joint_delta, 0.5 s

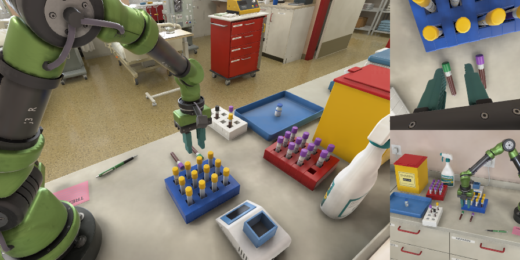R joints 19 33 40 107 -48 64 -69, 392 73 70, -3 -8 -100, -100 4 3, 32. Camera 184 -331 477, 37 70 -61, 86 -50 -5

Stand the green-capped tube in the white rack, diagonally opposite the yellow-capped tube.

R669580588507634369355500
